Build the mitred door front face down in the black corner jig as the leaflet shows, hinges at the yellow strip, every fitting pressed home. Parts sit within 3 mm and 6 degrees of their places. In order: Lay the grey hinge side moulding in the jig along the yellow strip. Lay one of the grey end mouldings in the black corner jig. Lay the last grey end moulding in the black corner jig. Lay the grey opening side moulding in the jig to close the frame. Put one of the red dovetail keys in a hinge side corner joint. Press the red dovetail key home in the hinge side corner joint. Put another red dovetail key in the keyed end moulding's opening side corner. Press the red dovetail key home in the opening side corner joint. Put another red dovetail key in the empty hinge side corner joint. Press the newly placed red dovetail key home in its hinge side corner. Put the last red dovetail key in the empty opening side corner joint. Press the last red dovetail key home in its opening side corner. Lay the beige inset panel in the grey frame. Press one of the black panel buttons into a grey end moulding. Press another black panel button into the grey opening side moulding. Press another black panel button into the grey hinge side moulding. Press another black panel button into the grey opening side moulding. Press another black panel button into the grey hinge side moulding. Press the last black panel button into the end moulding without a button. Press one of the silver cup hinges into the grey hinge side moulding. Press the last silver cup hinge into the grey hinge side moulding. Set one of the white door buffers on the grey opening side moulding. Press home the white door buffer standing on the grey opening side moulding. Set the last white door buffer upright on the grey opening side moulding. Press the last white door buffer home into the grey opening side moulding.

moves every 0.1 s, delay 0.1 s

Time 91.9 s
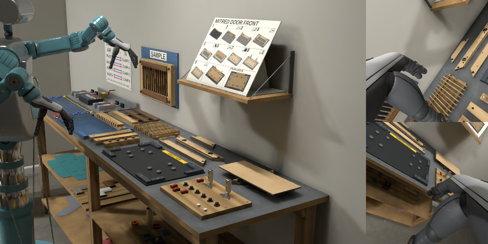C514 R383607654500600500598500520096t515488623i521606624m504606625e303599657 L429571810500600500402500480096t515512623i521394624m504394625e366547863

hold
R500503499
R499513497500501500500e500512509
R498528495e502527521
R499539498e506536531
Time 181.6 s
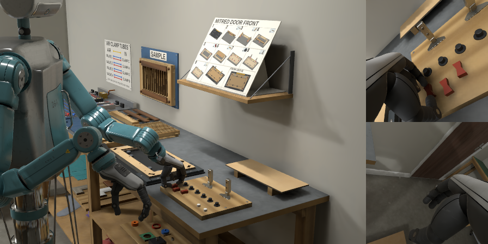C514 R463629535500600500595500468055t515512624i521582625m504582626e375612533 L490658646500600500422500438011t517472606i518437608m506457574e417606682

Lt500498499i500503498m500500498
L500496500t500496498i501505497m500500497
L500489500m500500497
L497481506500499500500t500494498i501507498m500500497
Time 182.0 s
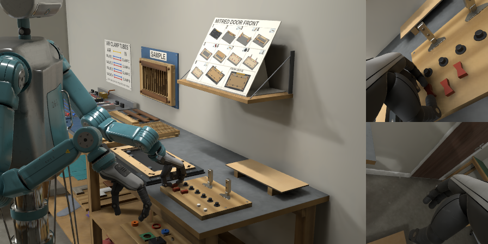C514 R463629535500600500595500468055t515512624i521582625m504582626e375612533 L490656646500600500422500438010t518472607i518437608m506457572e417606682

L491475515500497500500m500500497
L482475529499495500500m500500497
L474478542499493499500t500495497i501507497m500500497
L468485551499492499500
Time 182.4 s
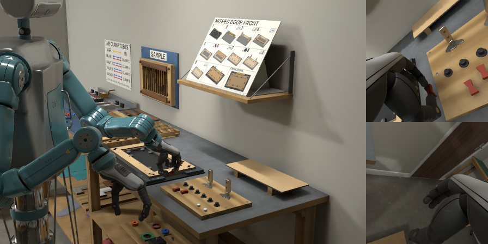C514 R463629535500600500595500468055t515512624i521582625m504582626e375612533 L485647655501600499425500434010t518471607i518437609m507457569e415608688

L466492555499491499500m500500497e470509545
L465497556499490499500e468506545
L465500556499490499500m500500497e464503544
L465501556500490499500e461499542
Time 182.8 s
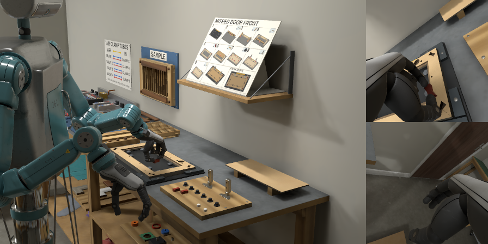C514 R463629535500600500595500468055t515512624i521582625m504582626e375612533 L471643677504600497434500425009t518471607i518437609m507457565e402612706

L465501556500490499500e460494541
L465501556499490499500m500499499
L465500555499491499500
L465500555499491499500
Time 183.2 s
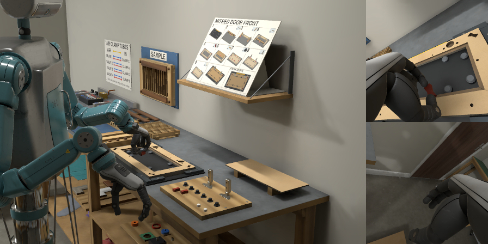C514 R463629535500600500595500468055t515512624i521582625m504582626e375612533 L456643701507600496446500416010t518471607i518437609m507456564e385610724

L466500555500490499500
L466500555500490499500e457468535
L466500555500490499500
L466503555500491499500
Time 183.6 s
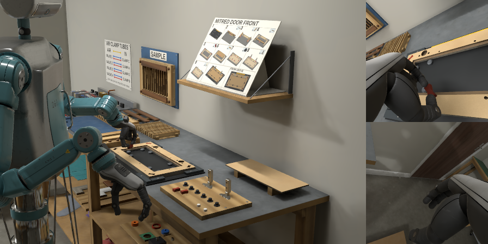C514 R463629535500600500595500468055t515512624i521582625m504582626e375612533 L442643724509600496458500409010t518471607i518437609m507456563e366600739

L466508554500491498500
L468513550500491498500
L472517543500492499500e470479502
L478519533500494500500
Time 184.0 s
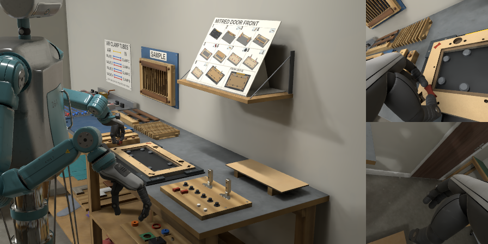C514 R463629535500600500595500468055t515512624i521582625m504582626e375612533 L428647745512599496470500405010t518471607i518437609m507456563e348585747

L486519521500496500500
L493515511
L497508504
hold
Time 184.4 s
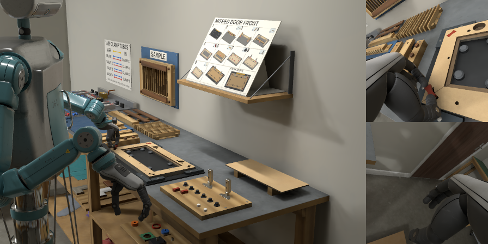C514 R463629535500600500595500468055t515512624i521582625m504582626e375612533 L423654753513599496474500403010t518471607i518437609m507456563e342582745

hold
hold
L500500500499500496500
L500501501497502490500
L499502501497502489500
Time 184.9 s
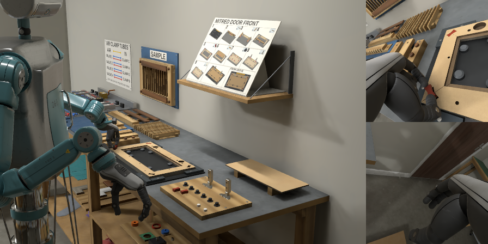C514 R463629535500600500595500468055t515512624i521582625m504582626e375612533 L423654753514599496474500403010t518471607i518437609m507456563e341583745

L499502501
L500503501
L500505500e501500501
L499506500
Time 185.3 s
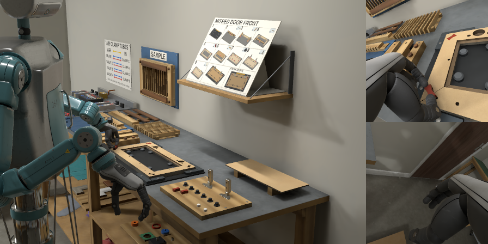C514 R463629535500600500595500468055t515512624i521582625m504582626e375612533 L423655754524597493472500404010t518471607i518437609m507456563e337582742

L500505500
L500503500
hold
hold
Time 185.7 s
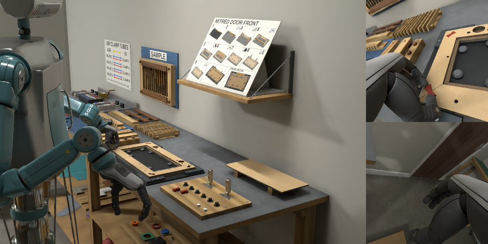C514 R463629535500600500595500468055t515512624i521582625m504582626e375612533 L423657754524597493472500404010t518471607i518437609m507456563e337583742

L500500500t500498498i501504498
Lt499500500i500501500
L500499500t500501500i500499500
L500498500t500502500i500498500
L500496500t500503500i500497500
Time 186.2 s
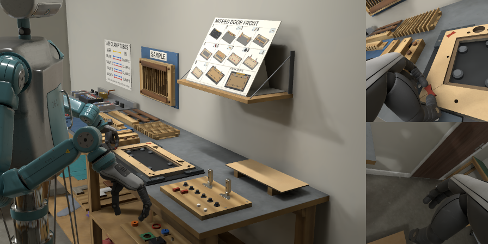C514 R463629535500600500595500468055t515512624i521582625m504582626e375612533 L423657754524597493472500404010t518472607i518437609m507456563e337583742

L500495499t499507501i499492500m500501504
L500495496t499505500i499493499m500501507
L499496493m500501507
L498499487m500500506
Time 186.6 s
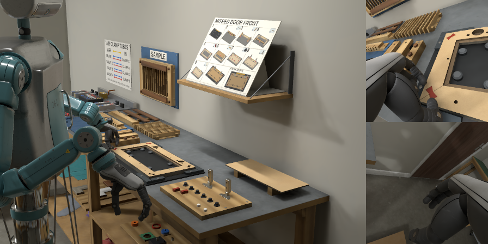C514 R463629535500600500595500468055t515512624i521582625m504582626e375612533 L423655753524597493473500404020t517478607i517429608m507457568e337582742

L497502483m500500504
L498508487m500500503
L500512495e501506497
L500509500
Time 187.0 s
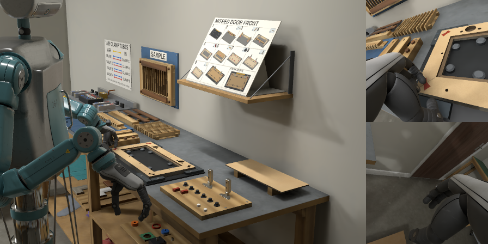C514 R463629535500600500595500468055t515512624i521582625m504582626e375612533 L422657747524597493473500404020t517478607i517428608m507457573e336585740

hold
L499503499499500500500
hold
Li500499502
L500501500
L500499500
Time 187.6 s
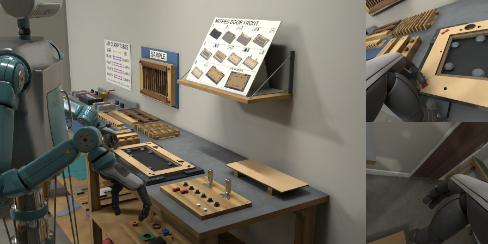C514 R463629535500600500595500468055t515512624i521582625m504582626e375612533 L422658747524597493472500404020t517478607i517429606m506457574e336585739

L500495500i499499502
L500490500
L504486494500502500500
L512485481501504501500i500500499e510502505
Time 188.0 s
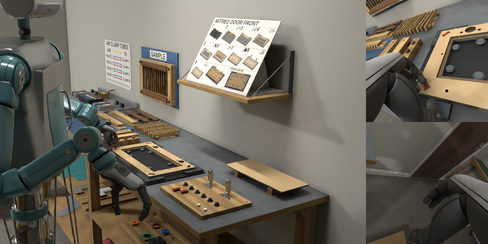C514 R463629535500600500595500468055t515512624i521582625m504582626e375612533 L422655747524597493472500404020t517478607i516428609m507457574e336584740

L521489467501506502500e522514503
L529495455502508503500e532527498
L534499448502510503500
L536499445502511503500
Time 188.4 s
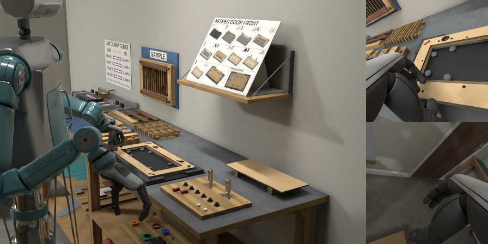C514 R463629535500600500595500468055t515512624i521582625m504582626e375612533 L432651732520598493463501407020t517478607i517428608m507457574e344590741

L536500445502511503500
L536500445502511503500
L536500445502510503500e545529470
L535500445501510503500e546524468
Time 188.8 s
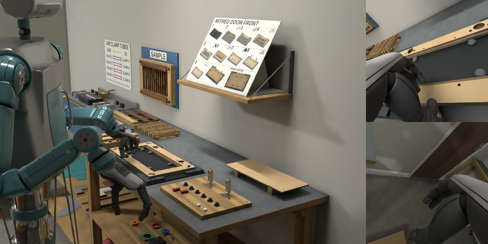C514 R463629535500600500595500468055t515512624i521582625m504582626e375612533 L447651709515599494449502414020t517478607i517428608m507457574e361606731

L535500445501511503500e545519465
L535500445502511503500e544515463
L536500445502511502500e543510462
L535500445502510502500e542505461
